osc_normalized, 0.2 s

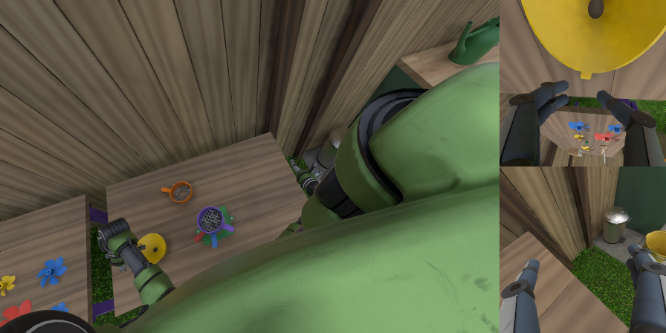R 317 -483 125, 55 -59 -60, -78 -62 -10, 126, tips 0 -75 146, 12 74 147, -12 74 147. L 369 426 86, 20 32 -93, -95 31 -10, 41, tips 0 30 145, 12 -29 146, -12 -28 146. Base. Camera 86 -30 987, 39 -22 -90, -49 -87 0

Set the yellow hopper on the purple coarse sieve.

[0.000, 0.000, 0.000, 0.000, 0.000, 0.000, -1.00, 0.000, 0.000, 0.000, 0.000, 0.000, 0.000, 0.000, 0.000, 0.000, -0.004, -0.001, -0.122, -0.012, 0.008, 0.000, 0.35, 0.000, 0.000, 0.000, 0.000, 0.000, 0.000, 0.000, 0.000, 0.000, 0.000, 0.000, 0.000]
